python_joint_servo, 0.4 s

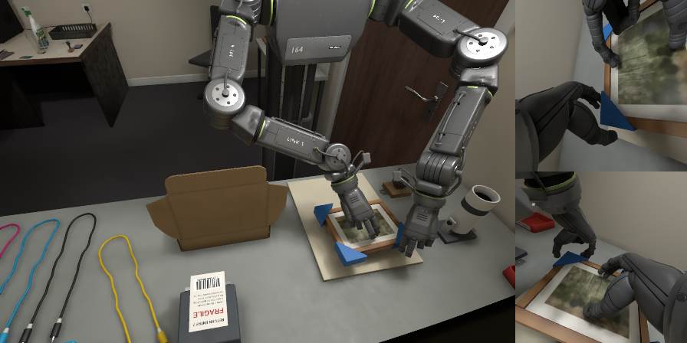R joints 59 23 -97 87 18 -44 104, 539 31 92, 2 42 -91, 100 0 3, 61, tips 13 2 105, 20 76 106, 5 76 105, -8 34 56, -18 33 50. L joints 80 21 -121 67 73 -31 14, 601 123 75, 0 29 -96, -70 69 21, 50, tips 13 -8 104, 20 -71 105, 5 -71 105, -8 -33 56, -18 -33 50. Torso joints 885. Base. Camera 879 -330 650, -72 14 -68, 19 98 0
right.servo_j([1.038, 0.394, -1.691, 1.517, 0.311, -0.770, 1.818])
right.gripper.move(0.061)
right.move_thumb(0.013, 0.002, 0.105)
right.move_index(0.020, 0.076, 0.106)
right.move_middle(0.005, 0.076, 0.105)
right.move_ring(-0.008, 0.034, 0.056)
right.move_little(-0.018, 0.033, 0.050)
left.servo_j([1.388, 0.375, -2.114, 1.174, 1.271, -0.535, 0.239])
left.gripper.move(0.050)
left.move_thumb(0.013, -0.008, 0.104)
left.move_index(0.020, -0.071, 0.105)
left.move_middle(0.005, -0.071, 0.105)
left.move_ring(-0.008, -0.033, 0.056)
left.move_little(-0.018, -0.033, 0.050)
torso.move(0.885)
base.move(0.000, 0.000, 0.000)

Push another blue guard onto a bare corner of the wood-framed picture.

right.servo_j([1.082, 0.484, -1.672, 1.709, 0.375, -0.967, 1.919])
right.gripper.move(0.055)
right.move_thumb(0.013, 0.004, 0.105)
right.move_index(0.020, 0.075, 0.106)
right.move_middle(0.005, 0.073, 0.105)
right.move_ring(-0.009, 0.034, 0.056)
right.move_little(-0.018, 0.033, 0.049)
left.servo_j([1.503, 0.510, -2.093, 1.464, 1.087, -0.626, 0.550])
left.gripper.move(0.061)
left.move_thumb(0.013, -0.002, 0.104)
left.move_index(0.020, -0.076, 0.105)
left.move_middle(0.005, -0.076, 0.105)
left.move_ring(-0.009, -0.033, 0.056)
torso.move(0.884)
